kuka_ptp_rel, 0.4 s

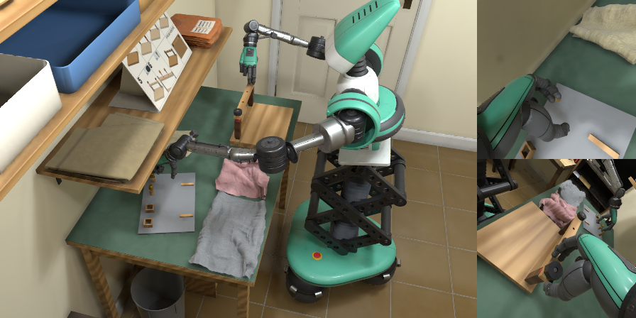R joints 66 52 -38 87 105 -100 -68, 502 -250 176, 0 2 -100, -16 99 2, 49, tips 15 15 124, 24 78 126, 6 79 126, -10 41 66, -22 40 59. L joints 96 44 -98 57 95 -41 -4, 708 321 66, 0 0 -100, -96 26 0, 47, tips 15 -16 125, 23 -77 125, 6 -78 125, -10 -40 66, -21 -39 60. Torso joints 197. Base. Camera 133 1469 1286, 18 -72 -67, -97 -25 0

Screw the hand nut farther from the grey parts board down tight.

R: PTP_REL {A1 -0.10, A2 0.00, A3 0.05, A4 -0.03, A5 0.09, A6 -0.05, A7 -0.25}
R: GRIP(42.5)
R: SET_thumb({thumb_x -0.1, thumb_y 4.5, thumb_z 0.0})
R: SET_index({index_x 0.0, index_y -4.3, index_z 0.1})
R: SET_middle({middle_x 0.0, middle_y -4.1, middle_z 0.0})
L: PTP_REL {A1 -0.04, A2 -0.05, A3 0.03, A4 -0.11, A5 0.06, A6 -0.01, A7 -0.09}
L: GRIP(47.6)
